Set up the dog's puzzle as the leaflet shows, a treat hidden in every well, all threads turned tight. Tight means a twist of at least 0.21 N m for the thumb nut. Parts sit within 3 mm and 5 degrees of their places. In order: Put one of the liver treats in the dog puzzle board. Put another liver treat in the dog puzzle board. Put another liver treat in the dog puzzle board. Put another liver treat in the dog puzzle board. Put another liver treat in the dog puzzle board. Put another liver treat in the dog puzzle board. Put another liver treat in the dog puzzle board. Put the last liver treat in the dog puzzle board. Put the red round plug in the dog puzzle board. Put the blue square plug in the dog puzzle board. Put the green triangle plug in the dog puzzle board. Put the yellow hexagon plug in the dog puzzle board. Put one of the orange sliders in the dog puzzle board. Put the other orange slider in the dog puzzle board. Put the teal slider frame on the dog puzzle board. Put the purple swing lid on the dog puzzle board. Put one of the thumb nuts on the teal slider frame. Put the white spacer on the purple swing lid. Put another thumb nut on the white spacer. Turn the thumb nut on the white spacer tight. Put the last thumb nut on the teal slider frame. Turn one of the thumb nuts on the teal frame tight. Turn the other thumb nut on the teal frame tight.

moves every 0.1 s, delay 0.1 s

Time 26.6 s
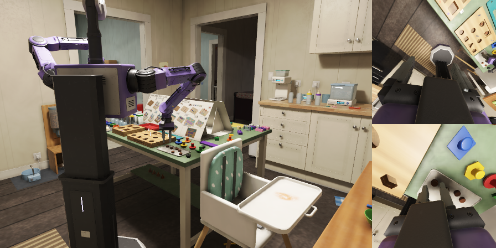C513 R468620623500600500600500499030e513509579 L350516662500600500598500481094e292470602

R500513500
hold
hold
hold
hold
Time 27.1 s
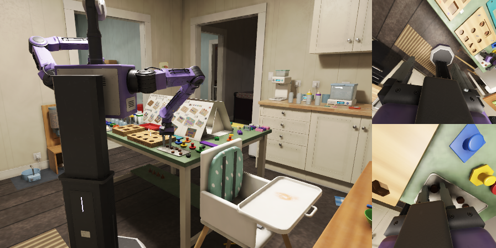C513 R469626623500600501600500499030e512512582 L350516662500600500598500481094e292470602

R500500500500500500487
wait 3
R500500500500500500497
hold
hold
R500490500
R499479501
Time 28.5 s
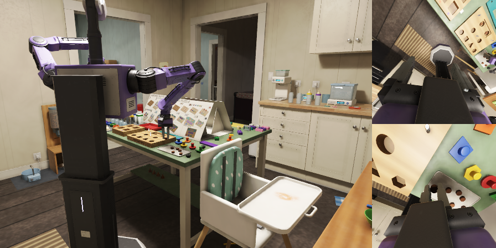C513 R465612628500600501600500499019e512504581 L350516662500600500598500481094e292470602

R448500567499500500500e446512553
R456516556e451524544
R467529541
R482532523
R492527510
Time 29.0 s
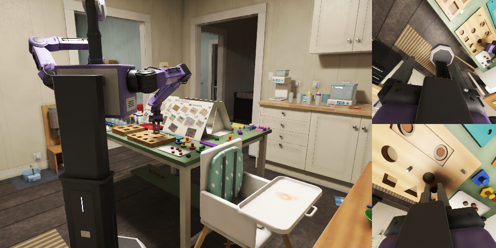C513 R447613651501600499600499499019e492510600 L350516662500600500598500481094e292470602

R498517503
R500509501
hold
hold
hold
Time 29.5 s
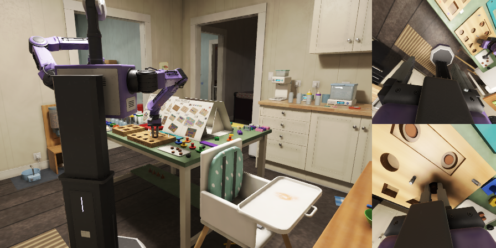C513 R445620654500600500600500499019e488515602 L350516662500600500598500481094e292470602

hold
hold
R500500500500500500511
hold
hold
hold
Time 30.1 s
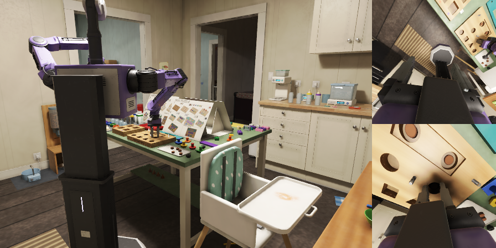C513 R445620654500600500600500499030e488515602 L350516662500600500598500481094e292470602

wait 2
R500492500
R501484498
R507472487
R515466474e528472479
R524472456e539474469
R532483443e544478461
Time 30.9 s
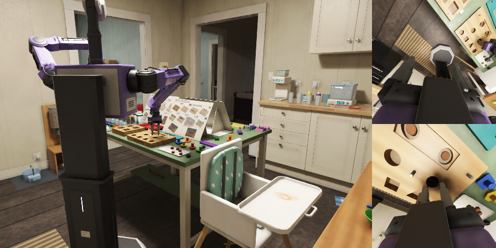C513 R447613651500600500600500499030e492509600 L350516662500600500598500481094e292470602

R537494434e545484455
R538498431e545489449
R538500430e544495443
R538501430e543501436
R538501430e541508426
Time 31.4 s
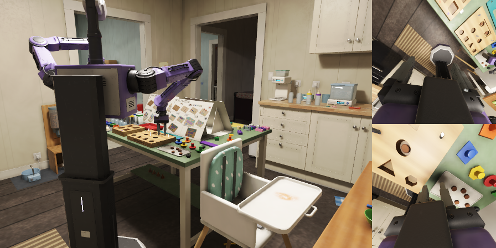C513 R461608626500600501600500499030e511502581 L350516662500600500598500481094e292470602

R537502431e536517418
R532506439e528525419
R525510449
R516514466
R509514480
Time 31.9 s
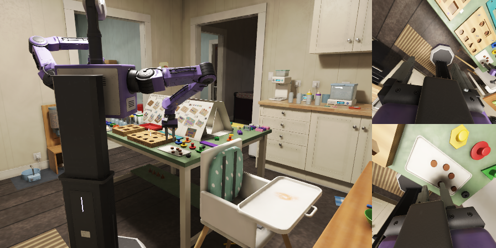C513 R476610600499600501600501499030e525509549 L350516662500600500598500481094e292470602

R504511491
hold
hold
hold
hold
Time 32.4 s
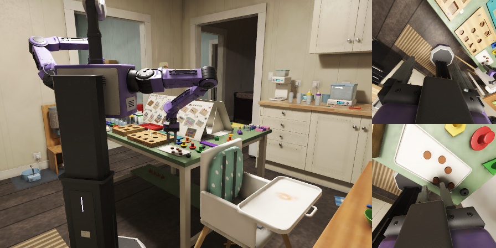C513 R478613595500600500600500499030e526513543 L350516662500600500598500481094e292470602

hold
hold
R502507500
R503515499
R504526499
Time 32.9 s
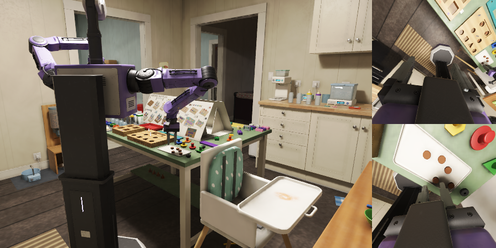C513 R478614595500600500600500499030e526513543 L350516662500600500598500481094e292470602

R504532499
R503530500
R501523500
R500513500
hold
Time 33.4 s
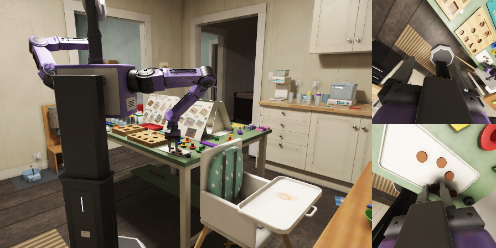C513 R479626595500600500600500499030e524512553 L350516662500600500598500481094e292470602

hold
hold
hold
R500501500500500500487
hold
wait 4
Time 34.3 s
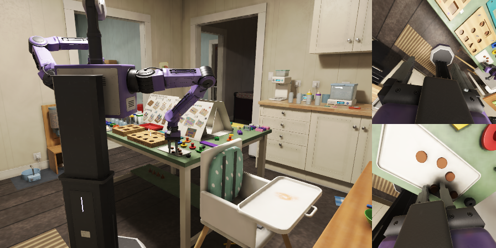C513 R479626594500600500600500499030e524513554 L350516662500600500598500481094e292470602

hold
hold
R501501500500500500497
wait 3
R501491500
R500479501
R495460508e504494475
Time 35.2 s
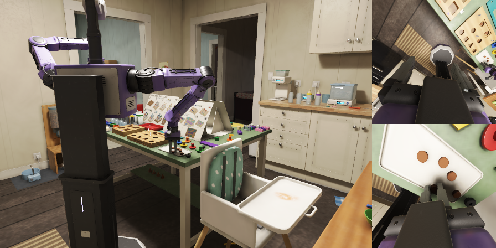C513 R479626594500600500600500499019e524512554 L350516662500600500598500481094e292470602

R488448518e501489487
R476453536e492474528
R465468553e478468568
R456484566e465471590
R450494572e456483589
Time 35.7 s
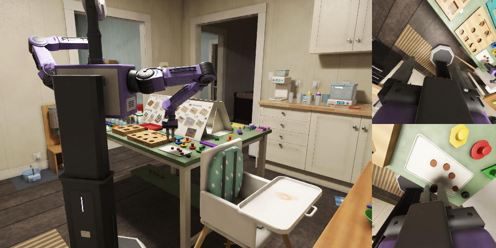C513 R474609604500600500600500499019e523506557 L350516661500600501598500481094e292470602

R447498573e451494580
R447499572e448501570
R446499572e448509560
R447499572e446514553
R447499573e445518546
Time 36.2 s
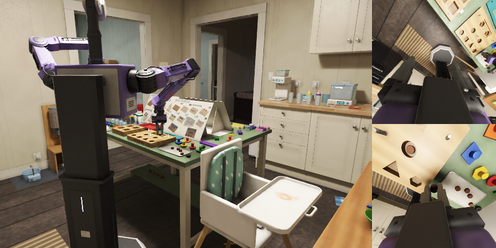C513 R454608633501600499600499499019e503502589 L350516662500600500598500481094e292470602

R449500574e442523541
R449502573e438528536
R451506570e435536531
R460517556
R471529541
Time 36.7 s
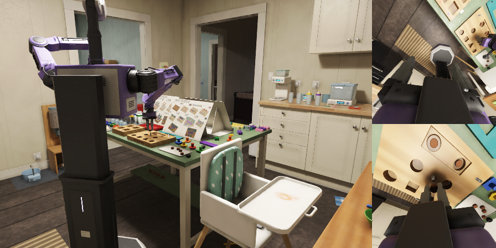C513 R434609663501600499600499499019e479512607 L350516662500600500598500481094e292470602

R484533523
R493528511
R498517504
hold
R501503500
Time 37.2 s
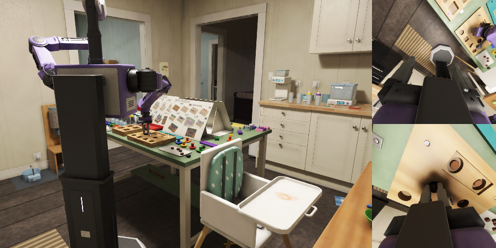C513 R426619674500600499600500499019e464525610 L350516662500600500598500481094e292470602

hold
hold
hold
hold
R500500500500500500511
R500500500
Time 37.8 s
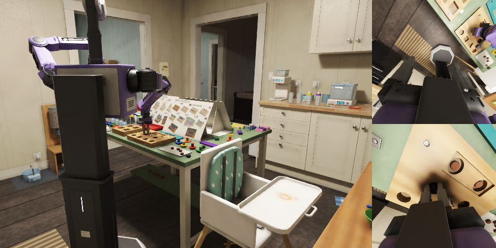C513 R426620674500600500600500499019e464525610 L350516662500600500598500481094e292470602

hold
hold
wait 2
R500491500
R502481497
R513470485500498500500e530470496
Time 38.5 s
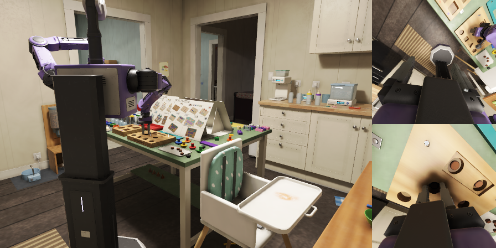C513 R426619674500600500600500499030e464525610 L350516662500600500598500481094e292470602

R526466469500495500500e550462488
R540474453500490500500e564461479
R548485441500486500500e567468472
R553494435499483500500e567475464
R554499432499482500500e565483458
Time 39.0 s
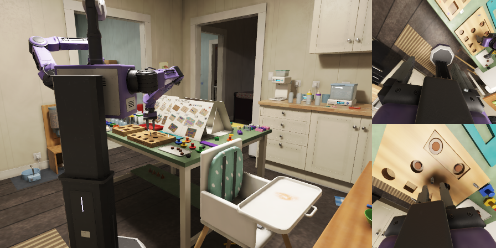C513 R439609659500600501599499510030e483511605 L350516662500600500598500481094e292470602

R553500432499482500500
R553500432499482500500
R554500432498482500500e554494440
R554501433498482500500e552502432
R549505438499485500500
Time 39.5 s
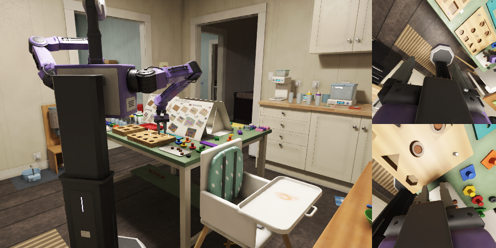C513 R462608632500600501594500535030e508505585 L350516662500600500598500481094e292470602

R541509447499489500500
R528513462
R517515477499497499500
R508512490
R503507496
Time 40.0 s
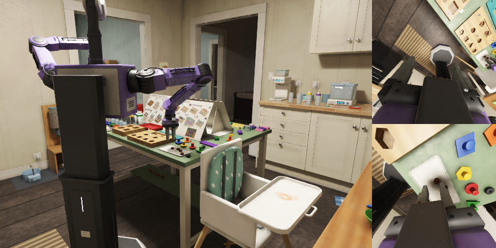C513 R475612614500600501589500546030e521509564 L350516662500600500598500481094e292470602

hold
hold
hold
hold
hold
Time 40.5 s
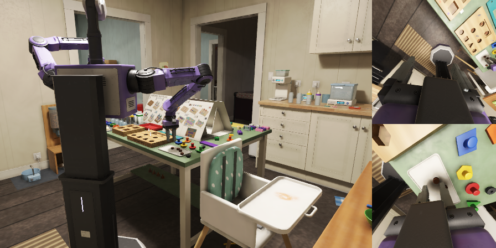C513 R476613613500600500589500546030e521509563 L350516662500600500598500481094e292470602

R502507500
R504515500
R506526499
R506532500
R504531499e496513512
R502524499e498512507
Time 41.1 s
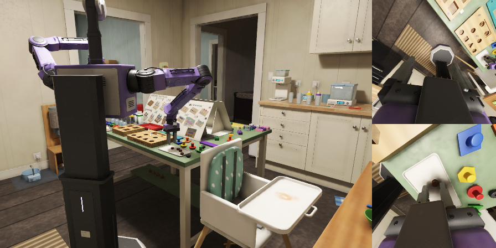C513 R477620614500600500589500546030e520511566 L350516662500600500598500481094e292470602

Re499508503
R500506500
hold
hold
hold
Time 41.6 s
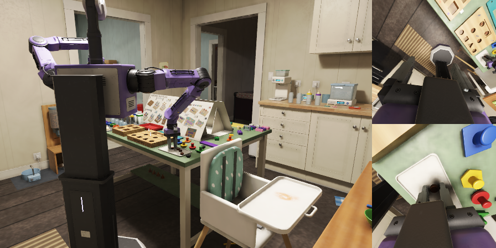C513 R478627613500600500589500546030e519514569 L350516662500600500598500481094e292470602

R500499500500500500487
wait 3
R500500500
R500500500500500500497
hold
hold
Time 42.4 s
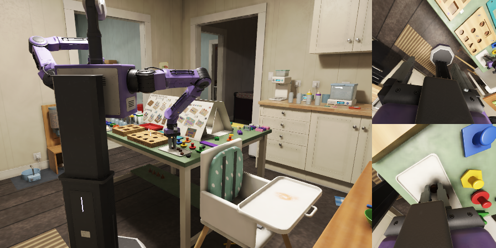C513 R478626613500600500589500546019e520514569 L350516662500600500598500481094e292470602

R500493500
R499483500
R496467502
R489454506
R473454514
R456463522e484482530
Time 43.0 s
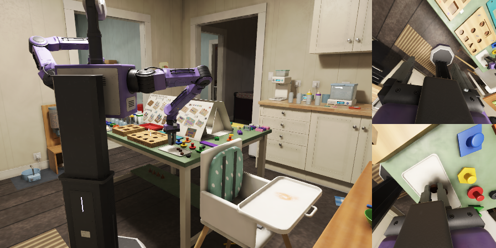C513 R476618614500600500589500546019e521511565 L350516662500600500598500481094e292470602

R443478529
R436490533
R434501534e455499561
R437509531500500501500e455507554
R451521523
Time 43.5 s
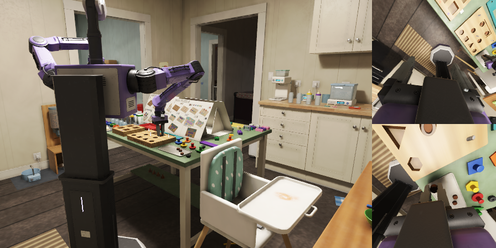C513 R455608625501600500589499547019e509505584 L350516662500600500598500481094e292470602

R467529515
R484530508
R494524503
R499514501
hold
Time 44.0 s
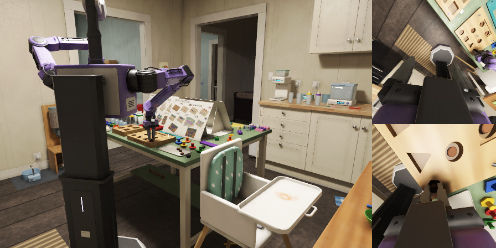C513 R442618632500600499589500546019e497511597 L350516662500600500598500481094e292470602

R500502500
hold
hold
hold
hold
R500500500500500500511
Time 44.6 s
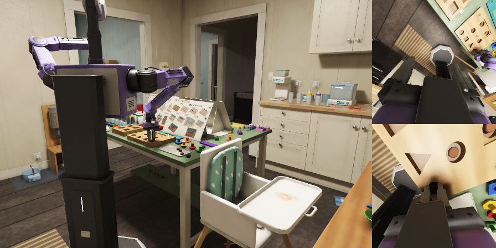C513 R442620632500600500589500546019e497512597 L350516662500600500598500481094e292470602

hold
hold
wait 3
R500491500
R503481498e508490493
R517470491e520483481
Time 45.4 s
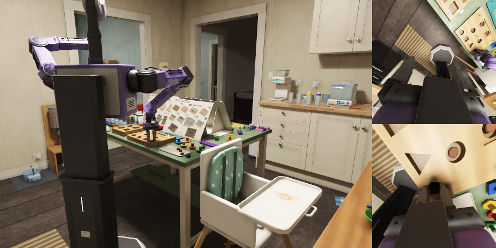C513 R442619632500600500589500546030e497512597 L350516662500600500598500481094e292470602

R534467482e534480466
R553474472e544484451
R566485465e550492438
R573495461e550502427
R574500460e544510421
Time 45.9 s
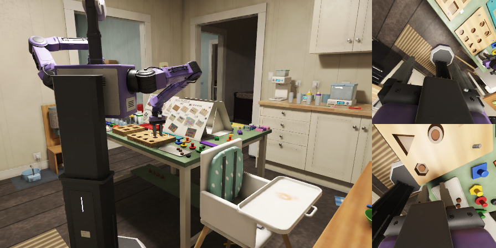C513 R456609625500600501589500547030e510505582 L350516662500600500598500481094e292470602

R567506463
R557510468
R539514477
R524515486
R511512494
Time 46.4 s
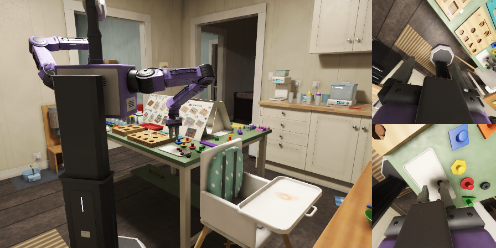C513 R482610611499600500589501546030e524510554 L350516662500600500598500481094e292470602

R505507498
hold
hold
hold
hold
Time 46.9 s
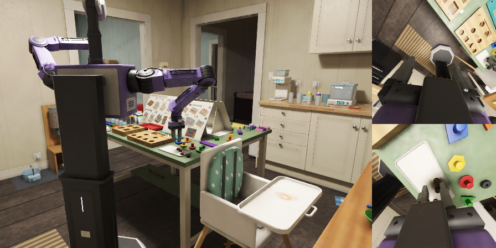C513 R484613609500600500589500546030e524511552 L350516662500600500598500481094e292470602

hold
hold
R502507500
R505515499
R507526499
R507532499
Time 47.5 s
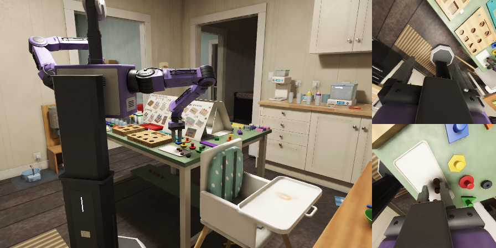C513 R485615609500600500589500547030e524512553 L350516662500600500598500481094e292470602

R505530499
R503523499
R501513500
Re500506501
hold
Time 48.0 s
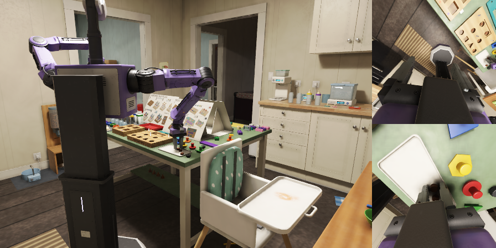C513 R487626609500600500589500546030e523514559 L350516662500600500598500481094e292470602

hold
hold
R500501499500500500487
hold
hold
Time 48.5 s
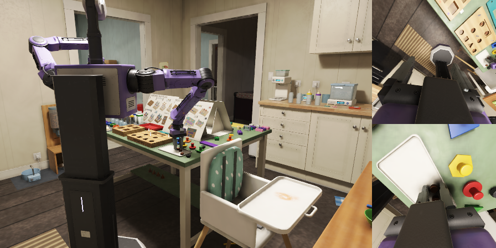C513 R487626609500600500589500546025e523515559 L350516662500600500598500481094e292470602

hold
hold
R500501500500500500497
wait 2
R500491500
R499479501
R492459505
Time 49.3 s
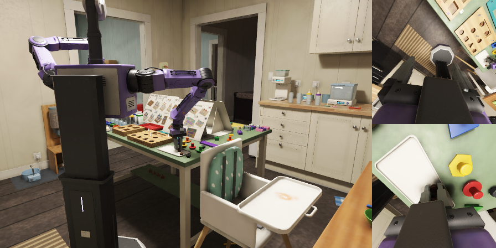C513 R487625609500600500589500547019e523515558 L350516662500600500598500481094e292470602

R481447511
R462453523
R445468534e479478555
R432485543e466481577
R425494546e457489580
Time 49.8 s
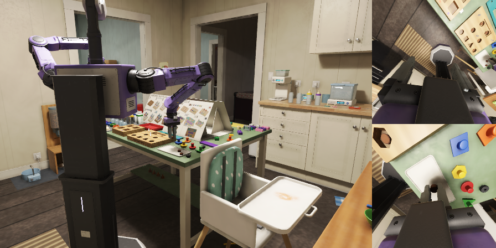C513 R475609617500600500589499546019e522508562 L350516661500600501598500481094e292470602

R423498547e449495576
R422499546e443501569
R422501545e441505560
R425505544e440513552
R438517536
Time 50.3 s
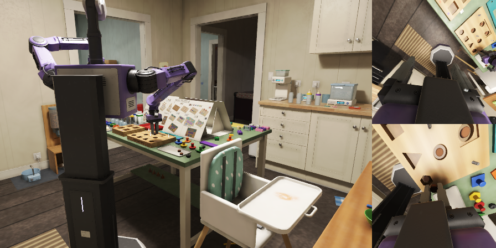C513 R444608636501600499589499546019e501505592 L350516662500600500598500481094e292470602

R455530527
R474533515
R488528507
R497517502
hold
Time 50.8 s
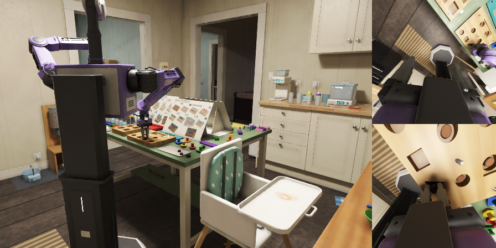C513 R429618645501600499589500547019e484513605 L350516662500600500598500481094e292470602

hold
hold
hold
hold
hold
R500500500500500500511
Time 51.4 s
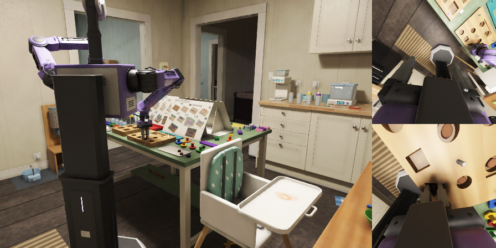C513 R429620645500600500589500546019e484515605 L350516662500600500598500481094e292470602

hold
hold
hold
hold
hold
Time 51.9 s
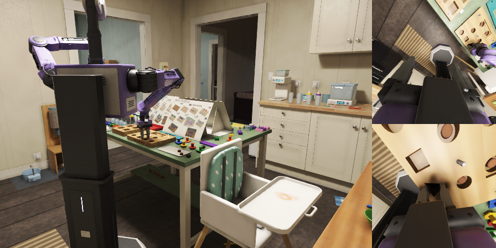C513 R429620645500600500589500546030e484515605 L350516662500600500598500481094e292470602

R501491500
R503482498
R514471490e521481488
R529467479e535476478
R546473467e549477466
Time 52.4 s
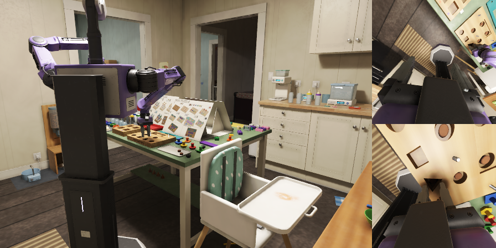C513 R432614643500600500588500547030e486511604 L350516662500600500598500481094e292470602

R558485457e556482456
R565495452e557491449
R567499449
R568500449
R567501449e549505424
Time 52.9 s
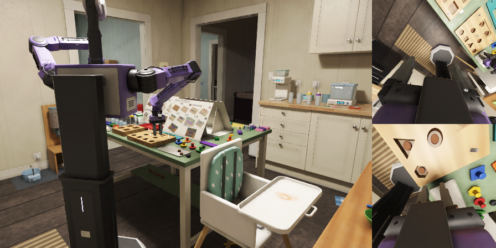C513 R456608626500600501588500547030e507505586 L350516662500600500598500481094e292470602

R567501449e544513414
R566502449e536522406
R559505454e525528409
R549510461
R533514473
